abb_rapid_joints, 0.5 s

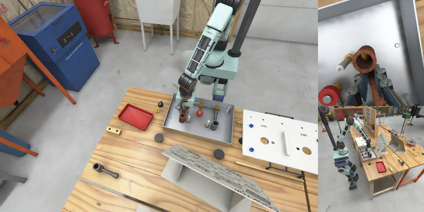R joints -2 28 -20 121 16 34 -29, 425 -101 895, -1 0 -100, 0 -100 0, 15. Torso joints 371. Base. Camera 934 -41 1717, -52 -22 -82, -31 95 -6
MoveAbsJ [-2.5,28.1,-19.7,120.6,16.4,34.2,-28.9], vmax, fine, tool0;
g_MoveTo 14.9;
Set_torso [370.8];
Set_base [0.0,0.0,0.0];

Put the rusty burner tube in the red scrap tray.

MoveAbsJ [-3.9,22.5,-21.4,119.3,12.3,40.7,-28.4], vmax, fine, tool0;
g_MoveTo 6.6;
Set_base [0.1,0.0,0.0];
